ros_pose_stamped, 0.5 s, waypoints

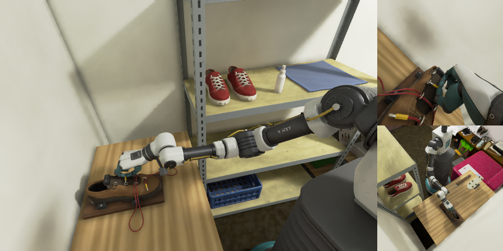R 598 -522 112, 46 -20 -87, 88 -2 47, 0, tips 18 37 106, 19 52 108, 7 43 68, -10 41 61, -21 40 55. Base. Camera 501 34 734, -26 -74 -62, -93 37 -6
pose: {position: {x: 0.5982, y: -0.5224, z: 0.1118}, orientation: {x: 0.706, y: 0.659, z: 0.105, w: 0.237}}
gripper: {position: 0.0000}
thumb: {thumb_x: 0.0184, thumb_y: 0.0375, thumb_z: 0.1063}
index: {index_x: 0.0190, index_y: 0.0522, index_z: 0.1083}
middle: {middle_x: 0.0067, middle_y: 0.0433, middle_z: 0.0682}
ring: {ring_x: -0.0096, ring_y: 0.0406, ring_z: 0.0608}
little: {little_x: -0.0213, little_y: 0.0404, little_z: 0.0546}
base: {forward: 0.0000, left: 0.0000, turn_left: 0.000}

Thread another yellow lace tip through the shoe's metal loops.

pose: {position: {x: 0.6003, y: -0.5026, z: 0.1084}, orientation: {x: 0.705, y: 0.664, z: 0.079, w: 0.236}}
thumb: {thumb_x: 0.0183, thumb_y: 0.0402, thumb_z: 0.1049}
index: {index_x: 0.0192, index_y: 0.0503, index_z: 0.1074}
middle: {middle_x: 0.0066, middle_y: 0.0433, middle_z: 0.0687}
ring: {ring_x: -0.0097, ring_y: 0.0409, ring_z: 0.0608}
little: {little_x: -0.0209, little_y: 0.0404, little_z: 0.0544}
base: {forward: 0.0001, left: 0.0000, turn_left: 0.000}
